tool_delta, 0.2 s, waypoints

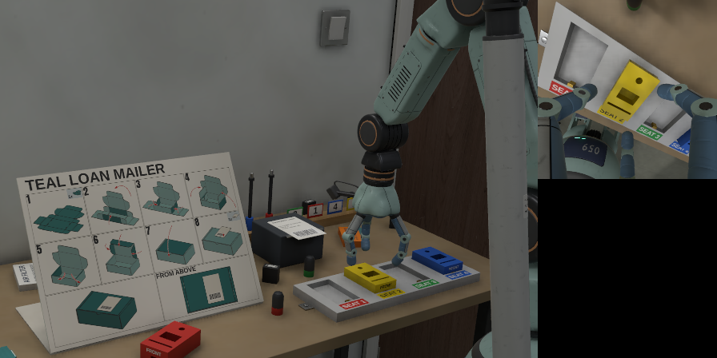R 238 621 1510, 0 100 -2, 81 1 59, 85, tips 0 -51 147, 44 25 147, -43 25 146. Base. Camera 702, 2 30 95, 100 -5 0

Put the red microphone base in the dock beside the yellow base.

R497414482500500501498t500502500i500499500m500500500
